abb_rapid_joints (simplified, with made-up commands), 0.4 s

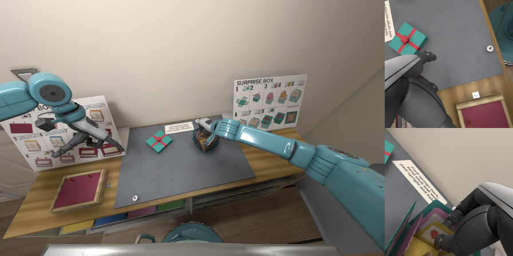R joints 61 29 -76 95 23 -52 50, 566 -53 69, 14 9 -99, 89 42 16, 4, tips 15 34 124, 15 61 126, 6 44 71. L joints 101 69 -96 113 95 -89 -9, 377 350 203, -47 44 -76, -40 66 63, 96, tips 17 31 114, 27 -143 97, 5 -40 64. Torso joints 246. Base. Head 0 50. Camera 170 0 595, 64 0 -77, 0 -100 0
T_ROB_R: MoveAbsJ [61.3,29.0,-75.6,95.3,22.9,-52.0,50.4], v10, fine, tool0;
T_ROB_R: g_MoveTo 4.0;
T_ROB_R: Set_thumb [14.8,33.5,124.1];
T_ROB_R: Set_index [15.5,61.1,125.7];
T_ROB_R: Set_middle [6.4,43.9,71.3];
T_ROB_L: MoveAbsJ [101.3,69.2,-96.4,112.9,95.1,-88.6,-9.1], v10, fine, tool0;
T_ROB_L: g_MoveTo 96.0;
T_ROB_L: Set_thumb [17.2,30.6,114.5];
T_ROB_L: Set_index [27.0,-143.4,96.7];
T_ROB_L: Set_middle [5.2,-40.3,64.2];
Set_torso [245.5];
Set_base [0.0,0.0,0.0];
Set_head [0.1,50.5];

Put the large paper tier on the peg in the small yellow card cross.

T_ROB_R: MoveAbsJ [66.0,30.9,-74.9,101.2,27.5,-57.5,50.6], v150, fine, tool0;
T_ROB_R: g_MoveTo 4.7;
T_ROB_R: Set_thumb [14.8,33.1,124.2];
T_ROB_R: Set_index [15.4,61.1,125.7];
T_ROB_R: Set_middle [6.4,43.6,73.6];
T_ROB_L: MoveAbsJ [101.4,69.3,-96.2,113.0,95.2,-88.8,-9.0], v10, fine, tool0;
T_ROB_L: g_MoveTo 95.8;
T_ROB_L: Set_thumb [17.7,31.7,114.0];
T_ROB_L: Set_index [27.0,-143.3,96.9];
T_ROB_L: Set_middle [5.2,-40.3,64.1];
Set_torso [244.3];
Set_base [0.0,0.1,0.0];
